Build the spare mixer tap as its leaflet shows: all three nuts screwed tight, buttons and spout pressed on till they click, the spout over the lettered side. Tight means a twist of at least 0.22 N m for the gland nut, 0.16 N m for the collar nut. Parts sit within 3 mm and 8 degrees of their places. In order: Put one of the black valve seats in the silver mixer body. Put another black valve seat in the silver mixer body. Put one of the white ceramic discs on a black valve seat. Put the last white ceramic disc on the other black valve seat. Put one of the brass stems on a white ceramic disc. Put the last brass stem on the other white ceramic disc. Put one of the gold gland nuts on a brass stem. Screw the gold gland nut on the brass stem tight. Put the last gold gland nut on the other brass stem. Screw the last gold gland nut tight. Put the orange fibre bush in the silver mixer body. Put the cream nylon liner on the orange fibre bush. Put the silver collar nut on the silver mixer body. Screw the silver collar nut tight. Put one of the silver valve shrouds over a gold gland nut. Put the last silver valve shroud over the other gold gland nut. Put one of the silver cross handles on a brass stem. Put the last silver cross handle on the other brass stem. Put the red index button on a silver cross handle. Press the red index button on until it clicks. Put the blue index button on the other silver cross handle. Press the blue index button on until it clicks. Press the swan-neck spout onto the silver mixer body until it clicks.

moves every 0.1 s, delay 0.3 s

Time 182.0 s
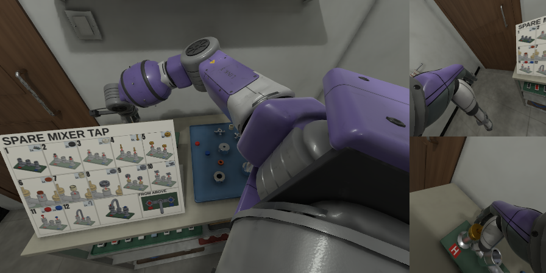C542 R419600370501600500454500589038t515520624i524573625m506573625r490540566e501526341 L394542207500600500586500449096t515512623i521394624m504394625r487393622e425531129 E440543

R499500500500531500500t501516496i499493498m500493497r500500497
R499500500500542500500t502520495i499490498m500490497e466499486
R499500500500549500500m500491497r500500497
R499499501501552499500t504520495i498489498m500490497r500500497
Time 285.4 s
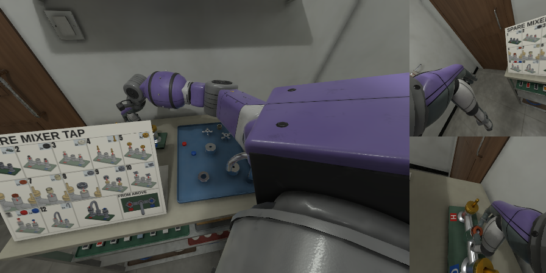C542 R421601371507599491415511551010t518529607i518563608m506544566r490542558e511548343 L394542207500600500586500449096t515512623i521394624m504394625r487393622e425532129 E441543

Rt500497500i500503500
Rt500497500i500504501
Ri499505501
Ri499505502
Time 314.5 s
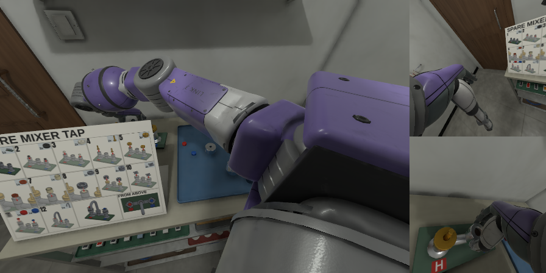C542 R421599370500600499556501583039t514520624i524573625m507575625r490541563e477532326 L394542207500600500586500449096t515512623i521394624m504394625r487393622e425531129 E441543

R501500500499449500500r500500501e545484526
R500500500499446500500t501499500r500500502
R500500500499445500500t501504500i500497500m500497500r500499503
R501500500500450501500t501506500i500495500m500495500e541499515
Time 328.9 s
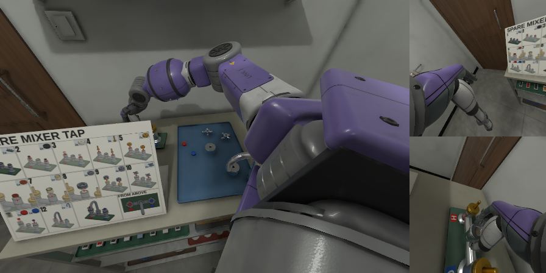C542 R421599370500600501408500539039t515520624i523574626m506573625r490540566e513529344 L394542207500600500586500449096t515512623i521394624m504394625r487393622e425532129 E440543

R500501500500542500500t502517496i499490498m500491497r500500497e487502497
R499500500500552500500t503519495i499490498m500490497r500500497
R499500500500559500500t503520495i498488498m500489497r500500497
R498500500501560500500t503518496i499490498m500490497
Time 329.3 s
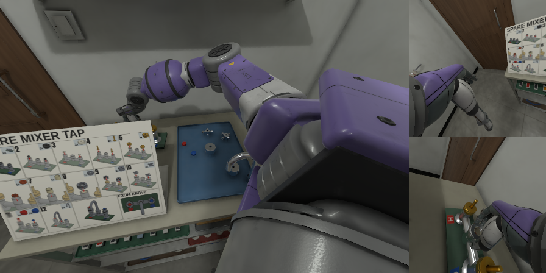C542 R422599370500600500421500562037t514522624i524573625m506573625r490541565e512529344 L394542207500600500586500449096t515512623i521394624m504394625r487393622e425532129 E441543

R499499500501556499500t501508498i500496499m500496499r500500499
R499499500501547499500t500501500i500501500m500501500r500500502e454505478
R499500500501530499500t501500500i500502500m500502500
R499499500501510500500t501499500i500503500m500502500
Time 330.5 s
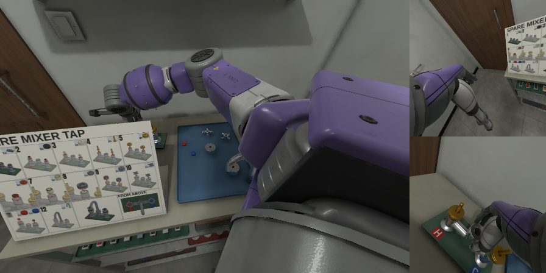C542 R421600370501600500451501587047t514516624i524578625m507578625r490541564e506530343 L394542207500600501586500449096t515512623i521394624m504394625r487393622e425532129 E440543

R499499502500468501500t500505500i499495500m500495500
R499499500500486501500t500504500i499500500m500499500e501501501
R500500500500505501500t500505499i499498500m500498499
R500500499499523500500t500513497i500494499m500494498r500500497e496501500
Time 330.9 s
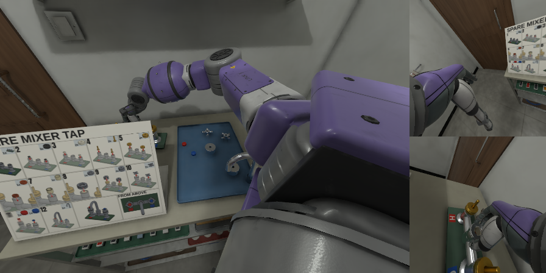C542 R421600370501600500411501545039t515520624i524574625m506574625r490541566e513531345 L394542207500600500586500449096t515512623i521394624m504394625r487393622e425532129 E440543

R500500500499536500500t501519495i499490498m499490497
R499500500500548500500t503518496i499490498r500500497e481507496
R499500500501556500500t503519495i499489498m500489497r500500497
R499500500501559500500
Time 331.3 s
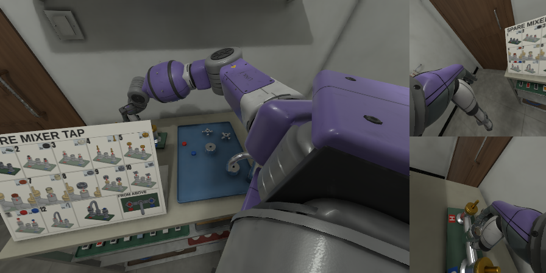C542 R422599370500600499418501557036t514522624i524574625m506573625r490541564e514531345 L394542207500600500586500449096t515512623i521394624m504394625r487393622e425531129 E440543

R499500500501558500500t502513498i499493499m500494499e451504482
R499499500501552499500t500503500i499499500m499499500r500500501
R499499500500541499500t501500500i499502500m499501500r500500502
R500500500500520499500t501500500i500502500m500502500
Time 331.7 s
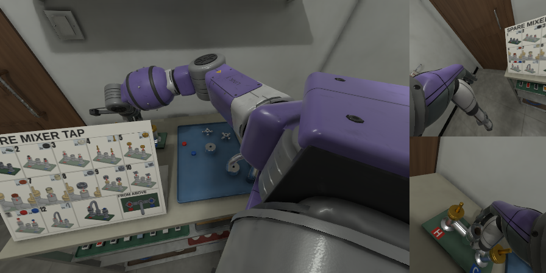C542 R421599370499600499480501598035t514522624i525572625m506572625r490541561e503533342 L394542207500600500586500449096t515512623i521394624m504394625r487393622e425532129 E440543

R500500500500499500500t501499500i500503500m500502500
R501500500501478500500t501498500i500503500m500503500e519494511
R501500500500463500500t500496500i500504500m500504500
R501500500500451499500i500502500m500502500
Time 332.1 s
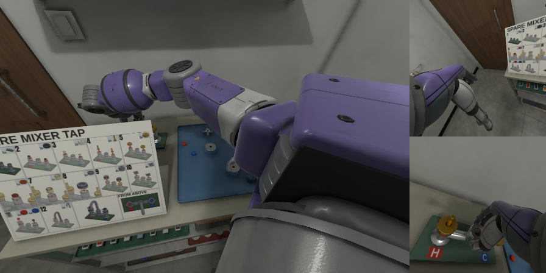C542 R421599370500600500524500597039t514520624i524575625m505574625r490541563e489535335 L394542207500600500586500449096t515512623i521394624m504394625r487393622e425532129 E441543

R501501500499443500500m500501500r500500501e546497518
R501500500499442500500t501499500r500500502
R501500500499445501500t501505500i500496500m501496500r500500503e533496508
R500499501500451501500i500495500m501495500
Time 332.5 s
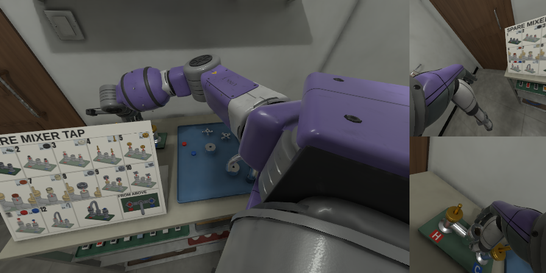C542 R421600370501600500469500595046t514517624i524578625m505578625r490541563e500534341 L394542207500600500586500449096t515512623i521394624m504394625r487393622e425532129 E440543

R500499501500460502500t500505500i500495500m501495500
R500501501500478501500t500504500i500495500m500495500
R500499501500496501500t500501500i500499500m500499500
R500500500499517500500t500508498i499496499m500497498r500500499
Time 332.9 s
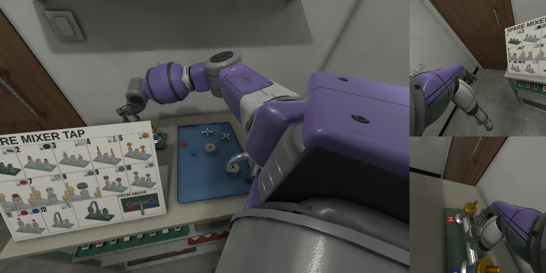C542 R421600370501600500413501550039t515520625i524574625m506574626r490541566e513532345 L394542207500600500586500449096t515512623i521394624m504394625r487393622e425532129 E440542

R500500499499533500500t501516496i499493498m500493497r500500497e494501499
R499500500500545500500t502521495i498490498m499490497
R499500500501553500500t502519495r500500497
R499499500501557500500t502519495i499490498m500489497r500500497e461500489
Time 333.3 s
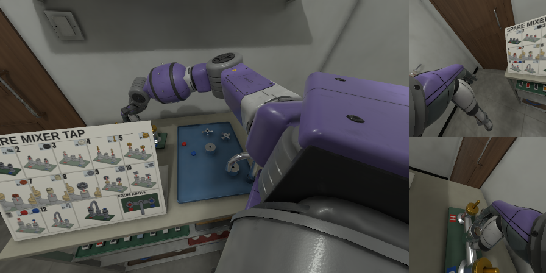C542 R421600370500600499415501552037t515521624i524573625m507573625r490541565e514533345 L394542207500600500586500449096t515512623i521394624m504394625r487393622e425532129 E440543

R499500501501559500500t502517496i499492498m500491497
R500499501501555499500t501507499i500497499m500496499r500500501
R500499500500547499500t501500500i500501500m500501500e455504478
R500499500500528499500t500499500i500502500m500502500
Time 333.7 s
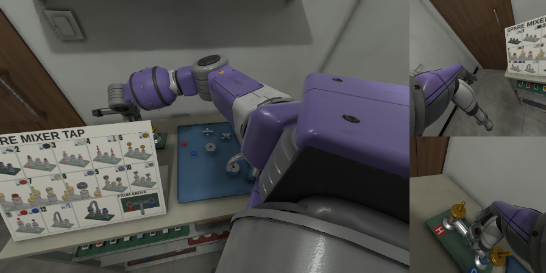C542 R421600370499600499472500596035t514522624i524572625m506573625r490541561e505534342 L394542207500600500586500449096t515512623i521394624m504394625r487393622e425531129 E440543

R500499500500507499500t500499500i500502500m500502500
R501501500500485500500t500499500i500503500m500502500
R501500500500469500500t500497500i500504500m500504500
R501500500500455500500t500497500m500503500e540494519
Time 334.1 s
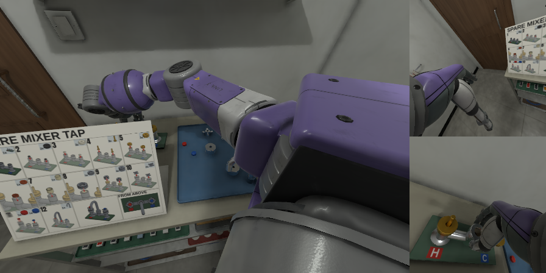C542 R421600370500600500525500597039t514519624i524573625m506574625r490541563e489535335 L394542207500600500586500449096t515512623i521394624m504394625r487393622e425532129 E441543

R500500500500446500500
R501500500500442500500t500498500r500500502
R502501500499442500500t501502500m500499500r500499504e538498511
R501500500499448501500t501506500i500496500m500495500
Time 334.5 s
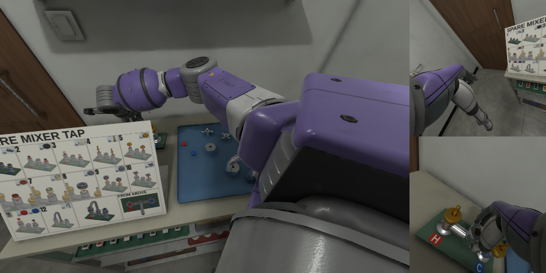C542 R421600370500600500478500598046t514517624i524577625m506578625r490541563e498534340 L394542207500600500586500449096t515512623i521394624m504394625r487393622e425532129 E440543

R500499501500454502500t501505500
R499498501500468502500t500504500i500496500m500495500e508500501
R499499501500484501500t500499500i500499500m500501500
Rt500506499i499497500m500498499r500501499
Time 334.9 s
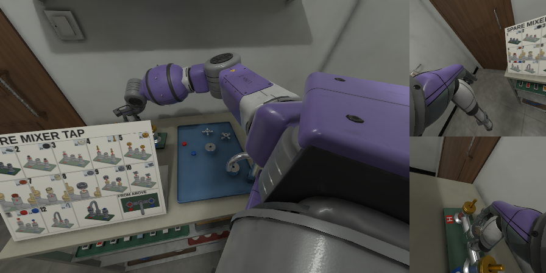C542 R421600370501600500417501555041t515520624i524575625m506575625r490540566e513533345 L394542207500600500586500449096t515512623i521394624m504394625r487393622e425532129 E440543

Rt501515497i499494499m500494498r500500497
Rt501517496i499493499m500492498
R500500500500501500500t501513498i499495499m500495499r500500497
R500500500500504500500t501514498i499493499m500494499r500500497
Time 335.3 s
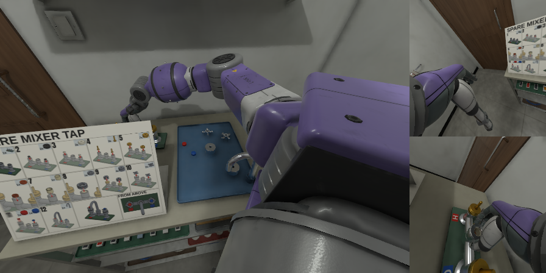C542 R421600370500600500407500536038t515521624i524573625m506573625r490540566e514534345 L394542207500600500586500449096t515512623i521394624m504394625r487393622e425532129 E440543

R500500500499512500500r500500497
R500500500499525500500r500500497
R500501500500537499500e490501498
R499501500501548499500t502514497m500493498r500501497
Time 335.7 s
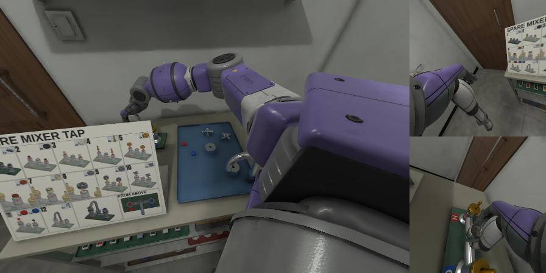C542 R421600370500600500408500540036t514522624i524573625m506573625r490540562e515534345 L394542207500600500586500449096t515512623i521394624m504394625r487393622e425532129 E440543

R499500500501553500500t502517496i499492499m500492498
R499500500501555500500t503519495i499491498m499491497r500501498
R499500500500555500500i499490498r500501499
R499500500500555500500t503520495i499491498r500501499e450505478
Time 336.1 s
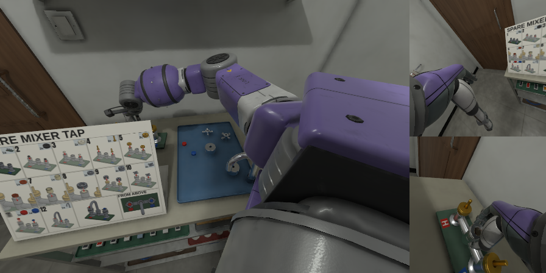C542 R421600370500600500451500587036t514522625i524573625m506572625r490541558e507534343 L394542207500600500586500449096t515512623i521394624m504394625r487393622e425532129 E440543

R500500500500551500500t501510498i499496499m500496499
R500500500501545499500t500501500i500501500m501500500r500499501
R500500500500531499500t500499500m501501500r500499501
R500500500500512499500t501499500i500502500m500502500
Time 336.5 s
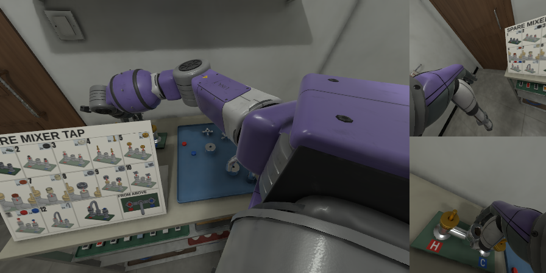C542 R421600370499600500516501599035t514522624i524572625m505572625r490542556e494535338 L394542207500600500586500449096t515512623i521394624m504394625r487393622e425532129 E440543

R500500500500492500500t501498500i500502500m500502500
R500500499500475500500t501498500i500503500m500503500e524492517
R501500500500462500500t501495500i500504500m500504500r500499503
R501501500500453500500t501496500r500499506
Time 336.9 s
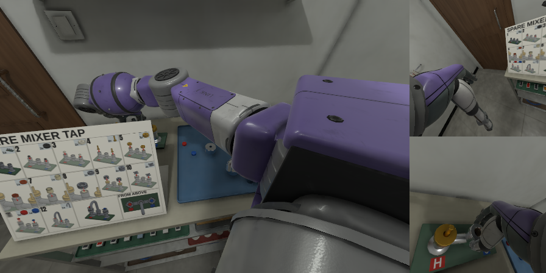C542 R421600370500600500548500588040t514519625i524574625m506574625r490541557e481538330 L394542207500600500586500449096t515512623i521394624m504394625r487393622e425532129 E441543

R501501500499448500500r500499506
R501500500499446500500r500500505e546495519
R501500500499445500500
R501500500499447500500
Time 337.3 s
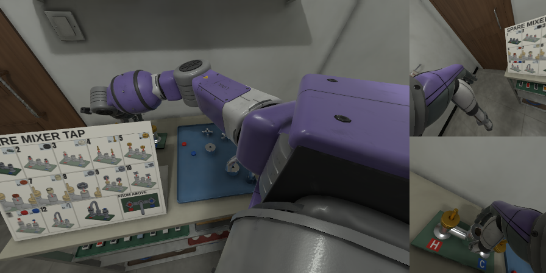C542 R421600370500600500494500600048t515515625i524578625m506578625r490540562e494536338 L394543207500600500586500449096t515512623i521394624m504394625r487393622e425532129 E440543

R500499500499451501500t500506500i500495500m500495500r500500501e525500506
R500500501500456501500
R500499502500468502500i500495500m500495500
R500499502500486502500t500505500i499500500m501500500
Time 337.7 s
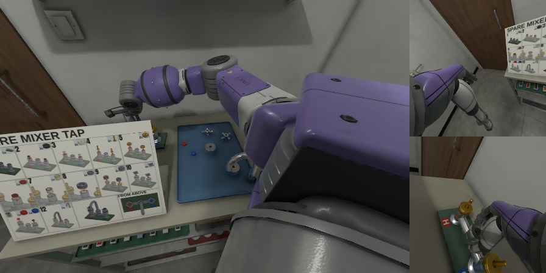C542 R421600370501600500427501568048t515515625i524578625m506578625r490540565e511534344 L394542207500600501586500449096t515512623i521394624m504394625r487393622e425532129 E440543

R500500500499506501500m500501500
R500500499499523500500i500498500m500498500
R499500500500536499500t501510498i500493499m500494499r500501498
R499500500500546500500t502517495i499489498m500490497r500500497e480495496
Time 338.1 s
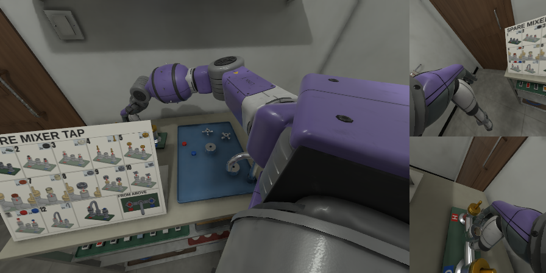C542 R421600370500600500408500539039t515520625i524575625m506574625r490540566e515535345 L394542207500600500586500449096t515512623i521394624m504394625r487393622e425532129 E441543

R499500500501552500500t503519495i499489498m500490497r500500497
R499499500501553500500t503520495i499489498m499489497r500500497
R498499500501554500500r500500497e455502484
R498499500501554500500r500500497
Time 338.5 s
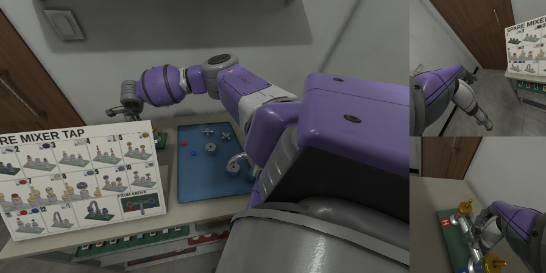C542 R422600370500600499441501581035t514522624i524573625m506573625r490540564e511534344 L394542207500600500586500449096t515512623i521394624m504394625r487393622e425531129 E441543

R499499500500553499500t502513498i499494499m500495499r500500499
R499499500500547499500t501503500i500499500m500499500r500500501e453507471
R499499500500535499500t501500500i500501500m500501500r500500502
R500499500501516500500t501499500i500502500m500502500
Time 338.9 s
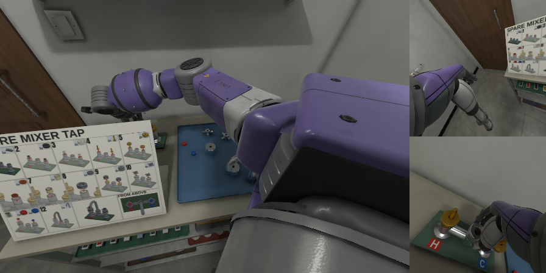C542 R421600370499600500512500599035t514522624i524572625m506572625r490540560e495535338 L394542207500600500586500449096t515512623i521394624m504394625r487393622e425532129 E440543

R500500500501496500500t501499500i500503500m500502500
R500500500500478500500t501498500i500503500m500502500
R501500500500465499500t501496500i500504500m500504500r500500501
R501500500500455500500r500500503e543490525
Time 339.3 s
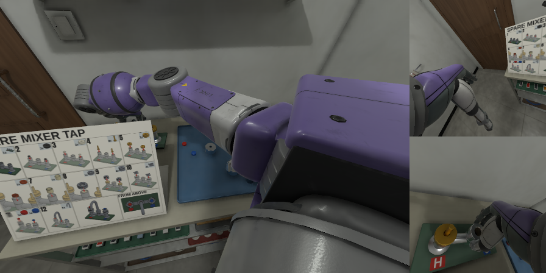C542 R421600370499600500548500588040t513519625i524574625m506574626r490540562e481537330 L394542207500600500586500449096t515512623i521394624m504394625r487393622e425532129 E441543

R501500500499449500500r500500503
R501500500499447500500r500500503
R501500500499446500500e543498515
R500501500499447501500
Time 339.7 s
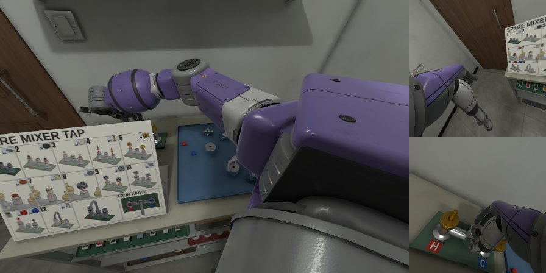C542 R421600370500600500498500600047t514516625i524578625m506578626r490540564e493535338 L394542207500600500586500449096t515512623i521394624m504394625r487393622e425531129 E441543

R500500500499449501500t501505500i499496500m501496500
R500499501500454501500t500506500i499495500m501495500
R500499501500465501500i500495500m500494500e508501501
Rt500505500i500495500m500497500
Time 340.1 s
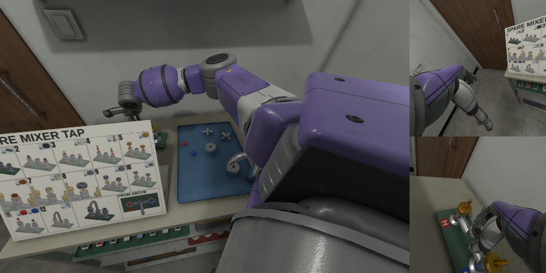C542 R421600370501600500429501571048t515515625i524578625m506578626r490540566e510533344 L394542207500600500586500449096t515512623i521394624m504394625r487393622e425532129 E440543

R500500501499502501500t500501500i500499500
R500502500499521500500t501509498i499497499m500496498r500500499
R500501500500535500500t502517496i499493498m500492497r500500497
R499500499500545500500t503520495i499490498m499490497
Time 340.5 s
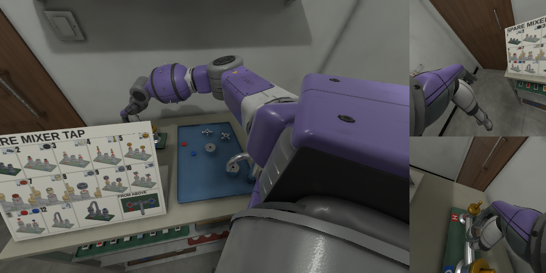C542 R421600370500600500408500538038t515520625i524573626m506573626r490540566e515535345 L394543207500600500586500449096t515512623i521394624m504394625r487393622e425532129 E440542

R499499500501550500500r500500497e472496493
R499499500501554500500t503519495i499490498m500489497r500500497
R498499500501555500500m500490497
R499499500501555500500t502520495r500500497e451505480
